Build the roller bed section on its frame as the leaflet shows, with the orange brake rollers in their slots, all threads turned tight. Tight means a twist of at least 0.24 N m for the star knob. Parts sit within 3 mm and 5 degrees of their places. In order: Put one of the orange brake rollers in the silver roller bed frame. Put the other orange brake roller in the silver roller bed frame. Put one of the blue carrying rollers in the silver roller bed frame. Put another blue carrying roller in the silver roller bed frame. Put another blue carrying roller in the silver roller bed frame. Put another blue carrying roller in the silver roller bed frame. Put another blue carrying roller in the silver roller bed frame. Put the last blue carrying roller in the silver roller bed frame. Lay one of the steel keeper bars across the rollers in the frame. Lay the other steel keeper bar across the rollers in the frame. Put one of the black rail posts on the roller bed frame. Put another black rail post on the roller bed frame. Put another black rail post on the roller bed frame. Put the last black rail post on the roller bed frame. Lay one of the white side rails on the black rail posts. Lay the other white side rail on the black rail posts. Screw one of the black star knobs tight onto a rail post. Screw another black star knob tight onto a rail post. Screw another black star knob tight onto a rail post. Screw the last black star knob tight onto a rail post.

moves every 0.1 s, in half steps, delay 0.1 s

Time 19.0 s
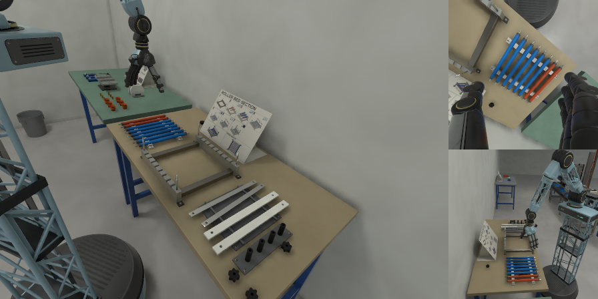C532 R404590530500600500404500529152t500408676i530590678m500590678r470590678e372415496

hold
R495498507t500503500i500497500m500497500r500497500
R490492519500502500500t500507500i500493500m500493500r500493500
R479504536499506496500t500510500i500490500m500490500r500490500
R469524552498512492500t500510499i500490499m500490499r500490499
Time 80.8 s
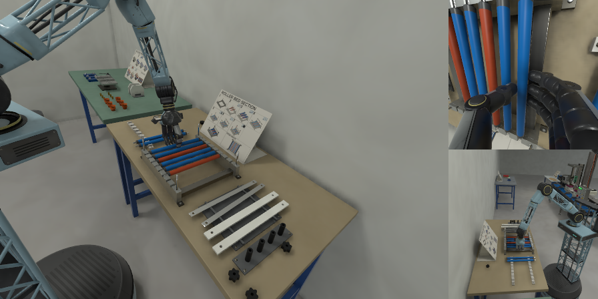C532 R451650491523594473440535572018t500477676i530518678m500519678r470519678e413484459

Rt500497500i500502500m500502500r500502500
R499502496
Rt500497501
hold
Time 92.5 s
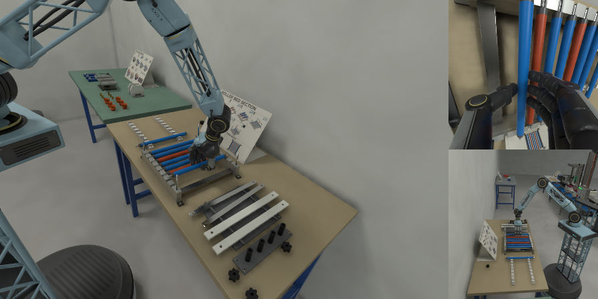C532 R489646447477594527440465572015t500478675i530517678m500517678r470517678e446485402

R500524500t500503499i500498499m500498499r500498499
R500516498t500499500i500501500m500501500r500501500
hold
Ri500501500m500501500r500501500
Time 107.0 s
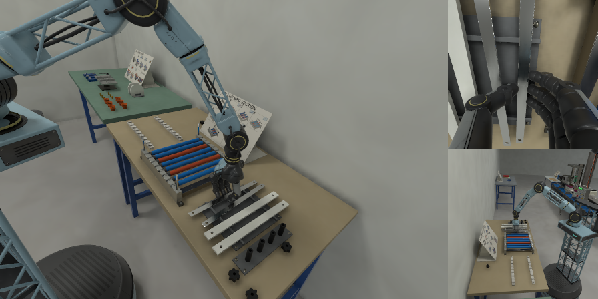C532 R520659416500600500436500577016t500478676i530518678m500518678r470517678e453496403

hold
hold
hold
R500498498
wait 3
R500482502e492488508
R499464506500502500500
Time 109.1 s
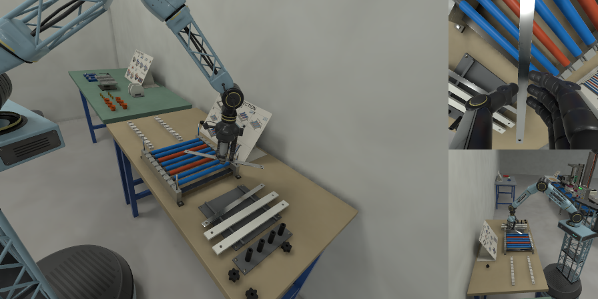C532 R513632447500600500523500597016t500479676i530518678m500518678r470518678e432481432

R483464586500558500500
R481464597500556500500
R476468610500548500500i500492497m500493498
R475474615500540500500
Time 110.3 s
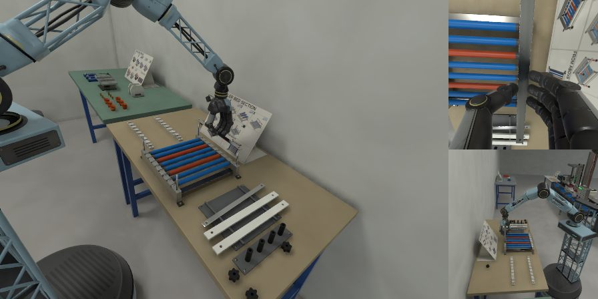C532 R504625491500600500577500564016t500479676i530518678m500518678r470518678e416488460

R500498498
hold
hold
hold
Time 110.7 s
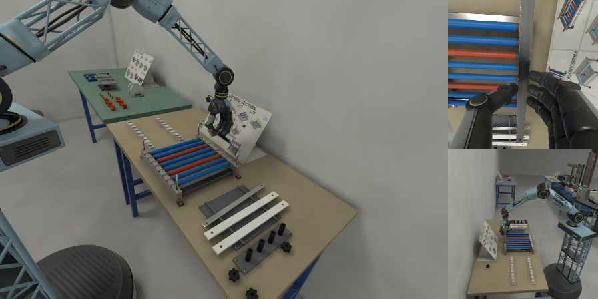C532 R504626491500600500576500564016t500479676i530518678m500518678r470518678e416488461

R500506498
R502516498
R502522498
R500522498
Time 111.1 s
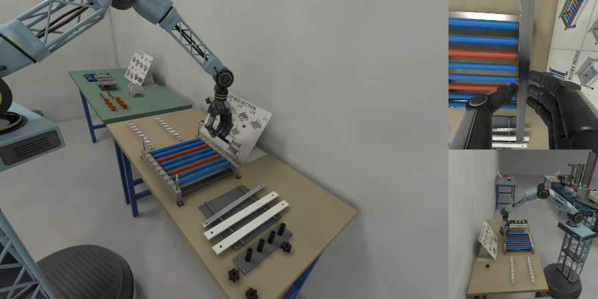C532 R504628491500600500576500564016t500479676i530518678m500518678r470518678e416489461

R498516498
R500512500
hold
hold
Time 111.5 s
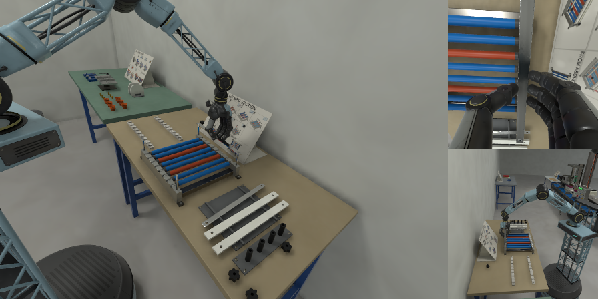C532 R504632490500600500576500564016t500479676i530518678m500518678r470518678e418491461

hold
R498514500
R500534500498500500500
R500554500495500503500
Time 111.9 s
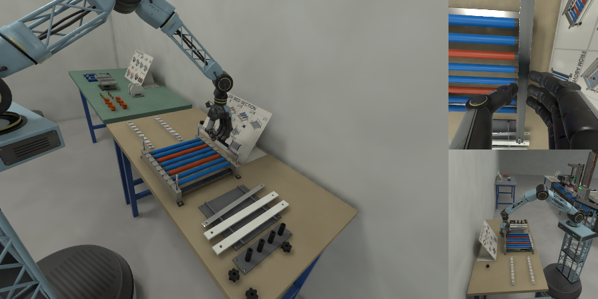C532 R504634490500600500576500564016t500478676i530518678m500518678r470518678e418492461

R502560502494500508500
R500550502492500510500
R502538502490500510500t500511496i500494497m500494498r500494498
R500524502492498510500t500504499i500498499m500498499r500498499
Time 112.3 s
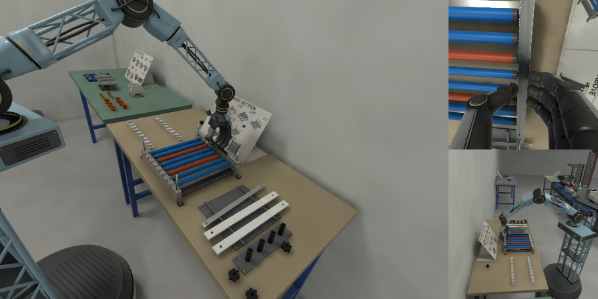C532 R504645491494600495576508564016t500478676i530518678m500518678r470518678e422502465

R500516500495498507500t500499500i500501500m500501500r500501500
R502506500498500502500
Rt500499500i500501500m500501500r500501500
Rm500501500r500501500
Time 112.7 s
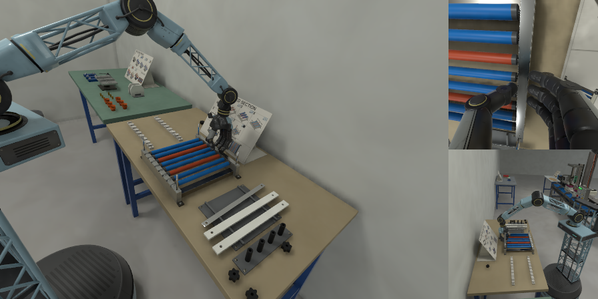C532 R504648491490599491575513564019t500477676i530519678m500519678r470519678e425508466

Rt500497500i500503500m500503500r500503500
Rt500495500i500505500m500506500r500506500
Rt500495500i500505500m500505500
Rt500497500
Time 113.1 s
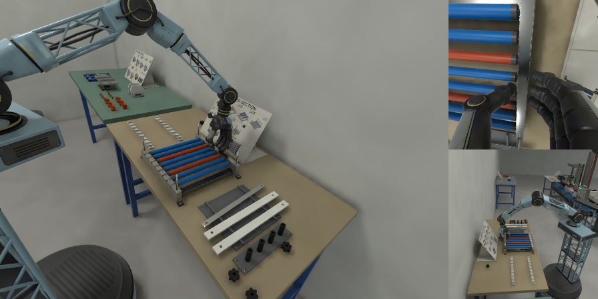C532 R504648491491599491575513564026t500474676i530522678m500523678r470523678e425508466

R500498500t500500499
R500484500t500501500
R502468502
R507446496e489474496
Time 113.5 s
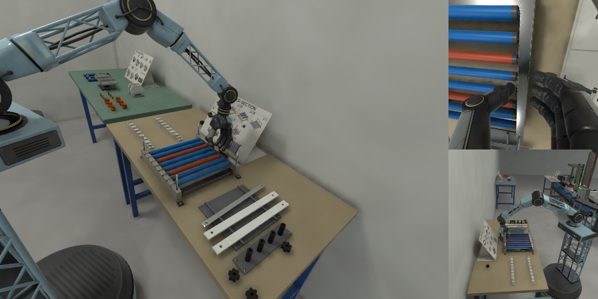C532 R504646491491599491575513564029t500473676i530525678m500525678r470525678e425507466

R511434485500498500500
R520428461500494500500
R528434432500488500500
R534444406500476500500r500499500
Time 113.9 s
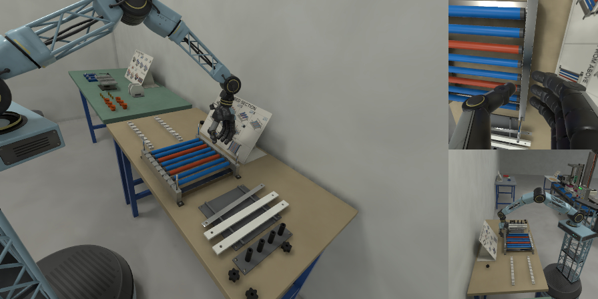C532 R507633486491599491574512567029t500473676i530525678m500525678r470525678e423500463

R535456392502464500500
R535468383504452499500
R534478381503442497500
R533488386503436497500
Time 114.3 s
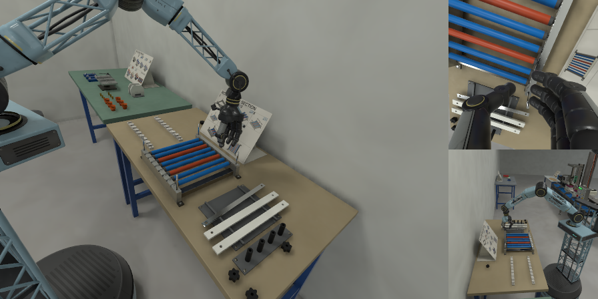C532 R515624463495600492552510585029t500473676i530525678m500525678r470524678e426489450

R531494394504432499500
R529500401504430499500e530478423
R527506403504430499500e529484421
R524512408504430501500e532490417
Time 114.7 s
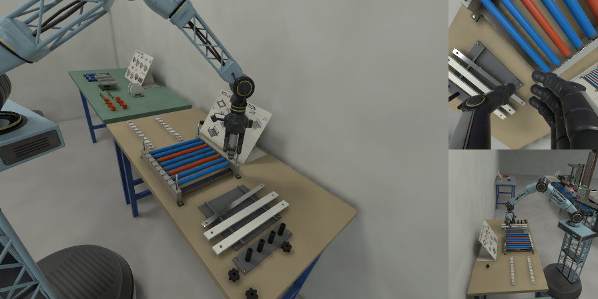C532 R522624439500600494499506600029t500473676i530525678m500525678r470524678e434481429

R526514406504430501500e535496410
R528522405506432501500e538504407
R526532406507434503500
R523544415505440503500
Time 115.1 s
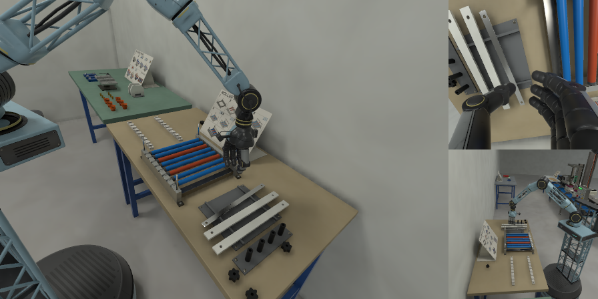C532 R527628422501600497456503590029t500473676i530525678m500525678r470524678e440481415

R520556428502448502500
R514564452502466502500
R508564473502484500500
R502558489
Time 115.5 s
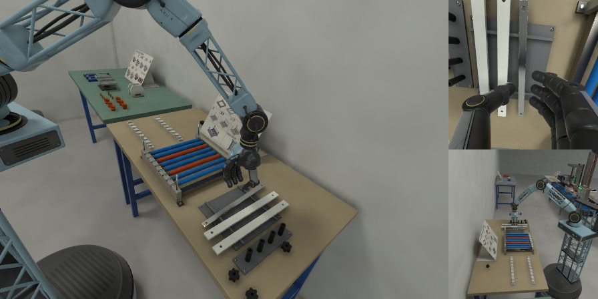C532 R531639409499600500430499572029t500473676i530525678m500525678r470524678e448488400

R500546498
R498530500
R498518500
R500508500
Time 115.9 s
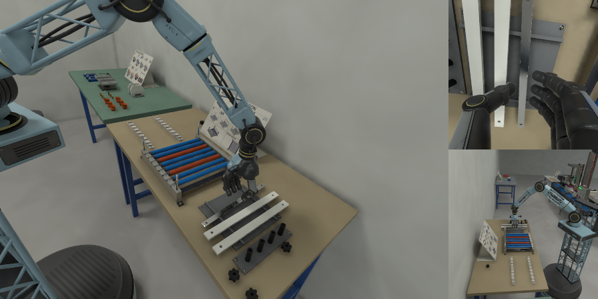C532 R531648408499600500430500571029t500473676i530525678m500525678r470524678e453495399

hold
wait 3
R498516502
R498532502
R498544502
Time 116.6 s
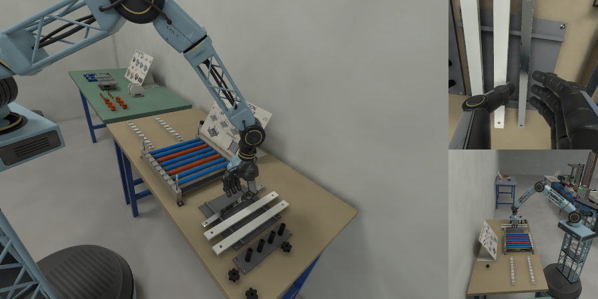C532 R531650408500600500430500571029t500473676i530525678m500525678r470524678e453496399

R498544502
R498538502
R500526500
R500512500
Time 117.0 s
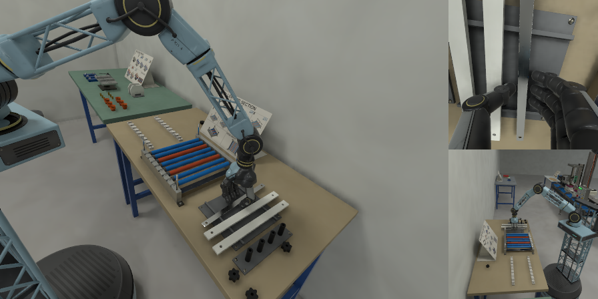C532 R531658409500600500430500571029t500473676i530525678m500525678r470524678e456502400

Rt500502500i500498500m500498500r500498500
Rt500505500i500495500m500495500r500495500
hold
Rt500505500i500495500m500495500r500495500
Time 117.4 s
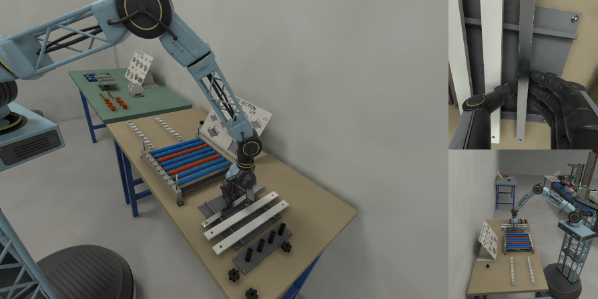C532 R531659409500600500430500571026t500474676i530523678m500523678r470523678e457502400

Rt500505500i500495500m500495500r500495500
Rt500505500i500495500m500495500r500499500
Rt500501500i500499500m500499500r500499500
Rt500507497i500498498m500497498r500497498
Rt500512495i500495497m500495497r500493497
